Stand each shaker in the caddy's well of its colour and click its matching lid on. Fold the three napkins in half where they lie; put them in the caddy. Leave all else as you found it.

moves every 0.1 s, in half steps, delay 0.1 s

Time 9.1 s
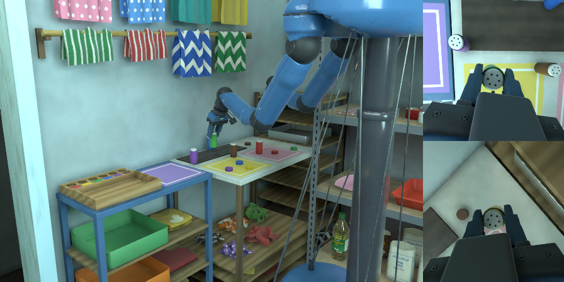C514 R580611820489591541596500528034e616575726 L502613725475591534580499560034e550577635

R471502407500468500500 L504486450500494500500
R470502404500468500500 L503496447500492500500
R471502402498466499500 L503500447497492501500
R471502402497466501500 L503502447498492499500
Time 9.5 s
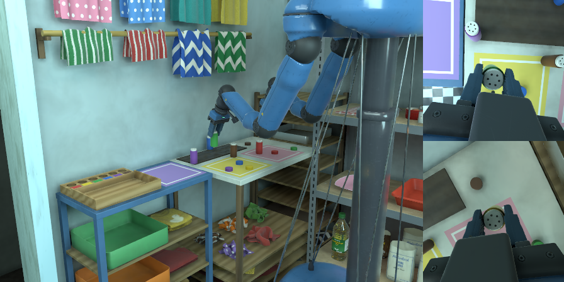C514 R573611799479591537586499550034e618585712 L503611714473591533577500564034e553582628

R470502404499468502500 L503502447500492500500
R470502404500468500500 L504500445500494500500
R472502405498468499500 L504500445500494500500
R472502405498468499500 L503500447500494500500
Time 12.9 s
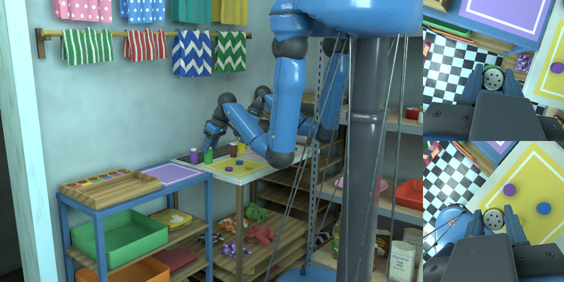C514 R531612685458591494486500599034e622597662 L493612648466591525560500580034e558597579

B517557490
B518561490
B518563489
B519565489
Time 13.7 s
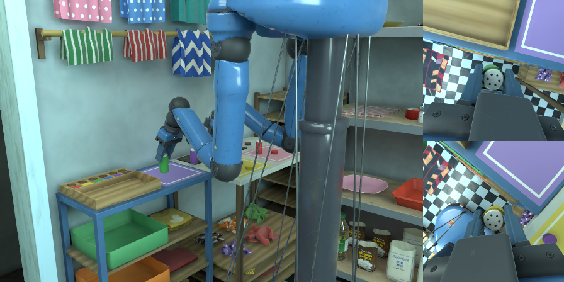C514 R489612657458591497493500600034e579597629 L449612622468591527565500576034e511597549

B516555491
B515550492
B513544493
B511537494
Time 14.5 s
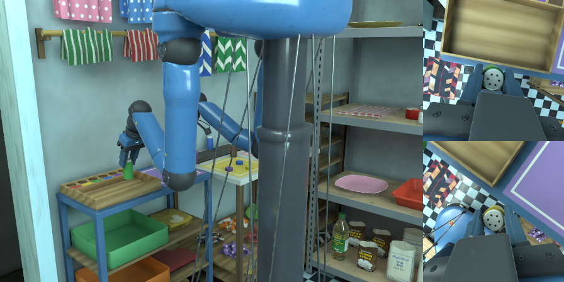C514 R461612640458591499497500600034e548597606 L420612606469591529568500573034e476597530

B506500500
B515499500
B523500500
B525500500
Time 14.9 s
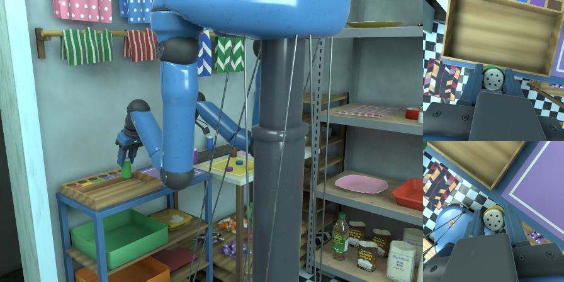C514 R459611642457590499497500600034e545597608 L418611609468590529568500573034e473597532

B523500500
B515500500
hold
B500500500
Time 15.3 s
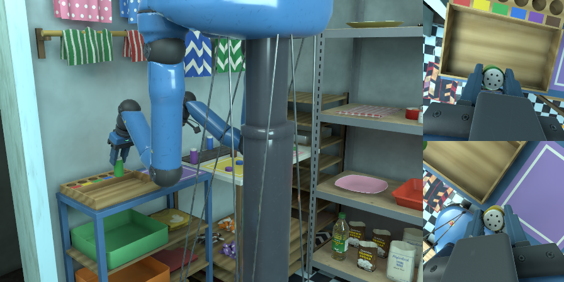C514 R451612649458591498497500600034e538597614 L410613616469591528568500573034e466597538

B501500500
B502500500
B504500500
B505500500
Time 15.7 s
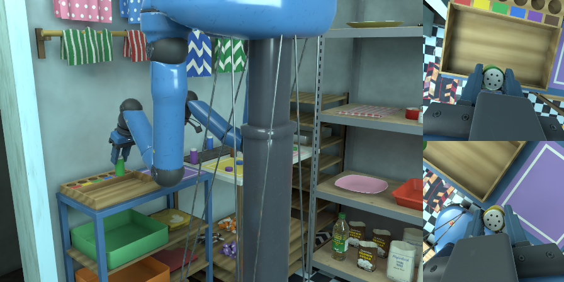C514 R452612648458591499497500600034e538597615 L411612615469590529568500573034e466597538

B506500500
B506500500
B506500500
B506500500
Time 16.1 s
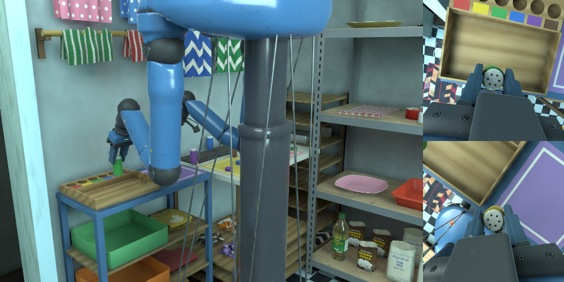C514 R450612650458591499497500600034e536597616 L408612617469591529568500573034e464597540

B508500500
B509500500
B509500500
B509500500
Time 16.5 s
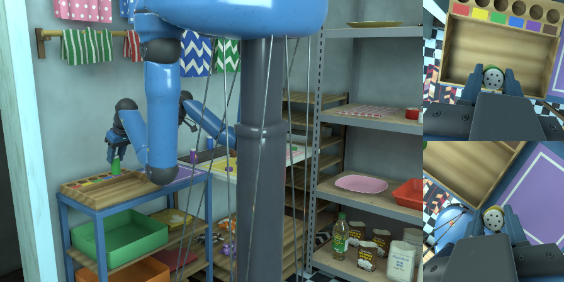C514 R447612653458591499497500600034e533597619 L406612620469591529568500573034e461597542

L501498498 B510500500
B510500500
B510500499
B511500499
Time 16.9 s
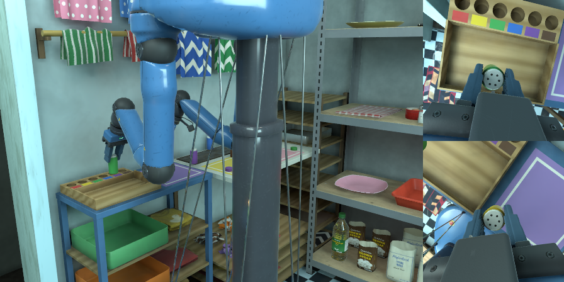C514 R444612656458591499497500600034e530597622 L403612622469591529568500573034e458597545

B511500500
B510500500
B510500500
B510500500
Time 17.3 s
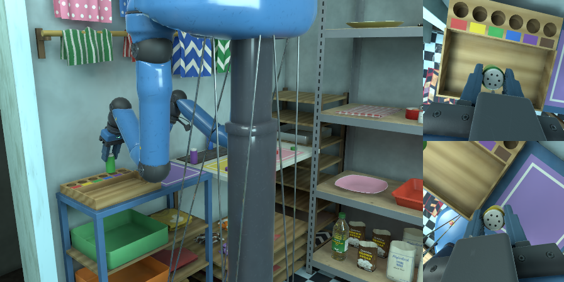C514 R441612659458591499497500600034e527597625 L399612626469591529568500573034e455597549

B510500500
B510500500
B509500500
B509500500
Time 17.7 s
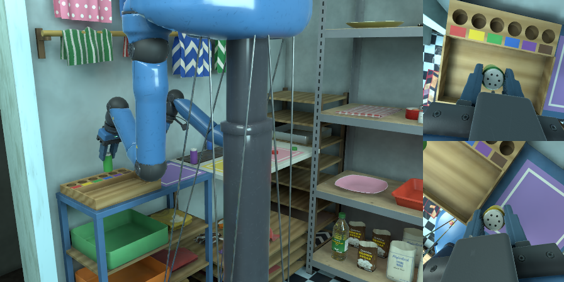C514 R438612662458591499497500600034e524597628 L396612629469591529568500573034e451597552

B508500500
B507500500
B507500500
B506500500
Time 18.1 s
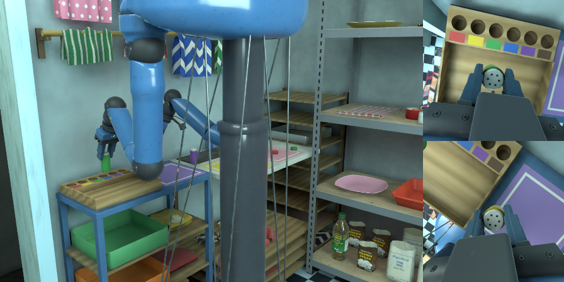C514 R435612665458591499497500600034e521597630 L393612631469591529568500573034e449597554

B505500500
B505500500
B504500500
B502500500
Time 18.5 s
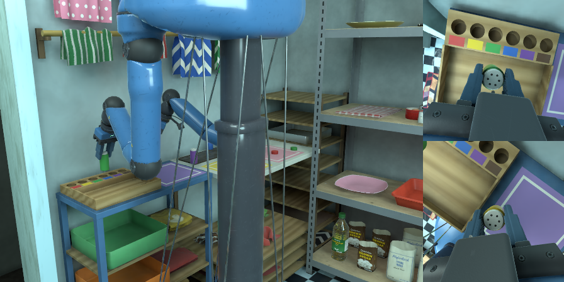C514 R433612666458591499497500600034e519597632 L392612633469591529568500573034e447597556

B502500500
hold
hold
hold
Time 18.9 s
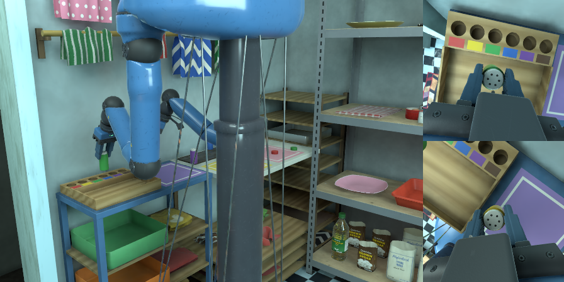C514 R433612667458591499497500600034e518597633 L391612633469591529568500573034e446597557

hold
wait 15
L497502503
L492506508
L485510515
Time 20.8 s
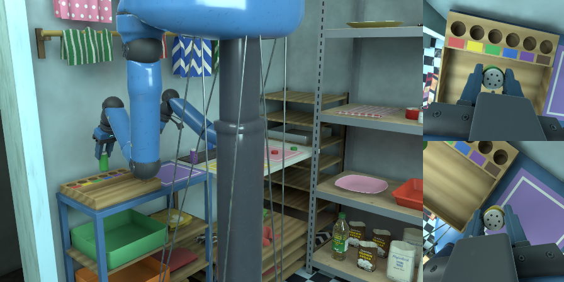C514 R433612667458591499497500600034e519597633 L391612634469591529568500573034e446597557

L476516520
L468522528
L461528535
L457530538
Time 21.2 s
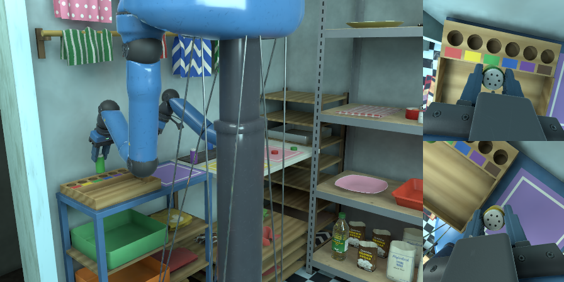C514 R433612667458591499497500600034e519597633 L385617639469591529568500573034e444597560

L461528535500502500500
L468522530
L474518524
L482512516
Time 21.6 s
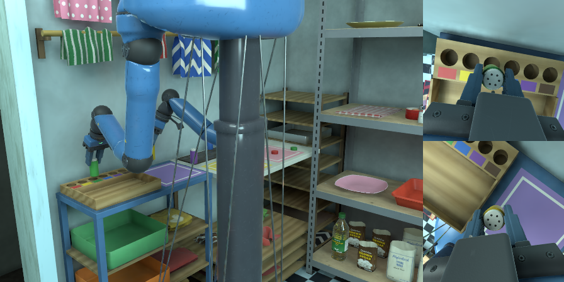C514 R433612667458591499497500600034e519597633 L376623647469591529569500573034e438595567

L490506509
hold
hold
hold
hold
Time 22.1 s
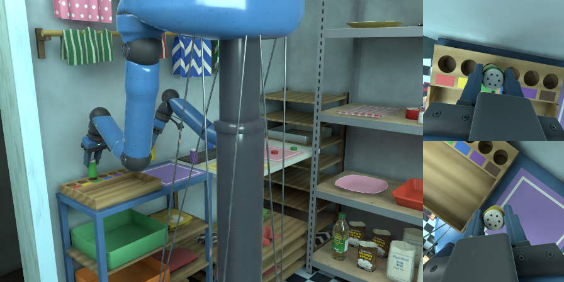C514 R433612667458591499497500600034e519597633 L374624648469591529569500573034e437595569

L500502500
L499504502
L499508502
L499512502
L502514501
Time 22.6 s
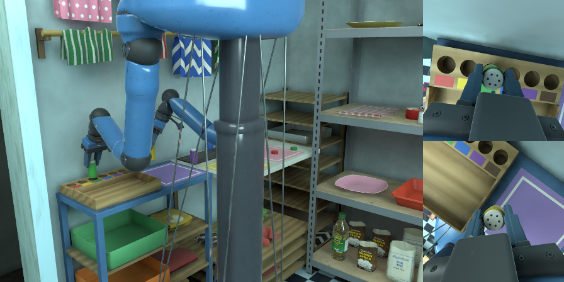C514 R433612667458591499497500600034e519597633 L374626649469591529569500573034e437595569

L502514501
L501516498
L501516498
L500514500
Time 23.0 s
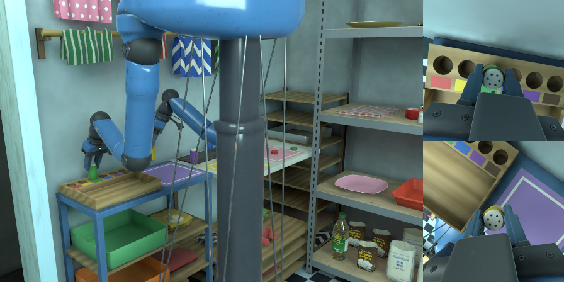C514 R433612667458591499497500600034e519597633 L374629649469591529569500573034e437595568

L500514500
L500514500
L500514500
L501510498
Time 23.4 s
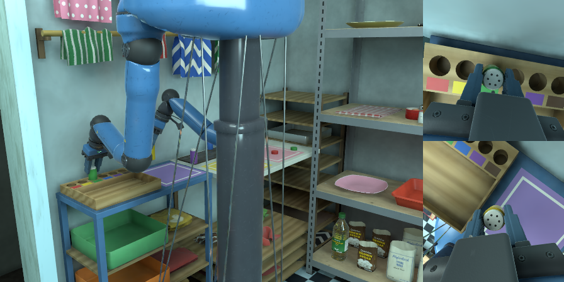C514 R433612667458591499497500600034e519597633 L374632649469591529569500573034e438595568

L501506498
hold
hold
L500502500501500498514
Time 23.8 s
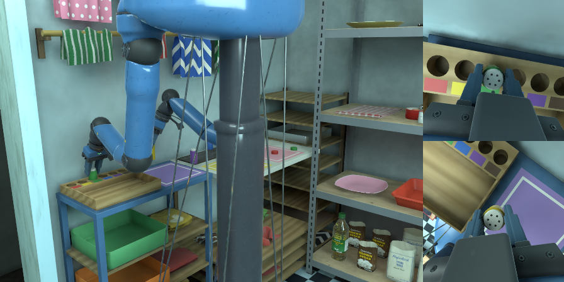C514 R433612667458591499497500600034e519597633 L374634649469591529569500573034e438595567

hold
L500502500500500500500
hold
hold
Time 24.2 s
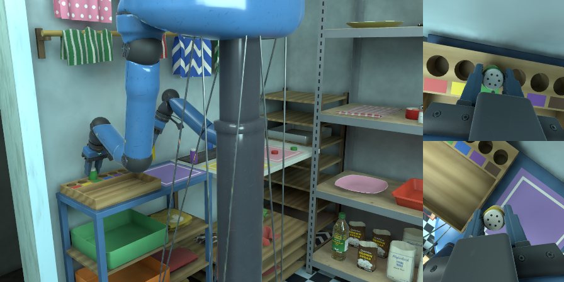C514 R433612667458591499497500600034e519597633 L374634649470591529569499573039e438595567

hold
L503494499
L503486497
L508476492
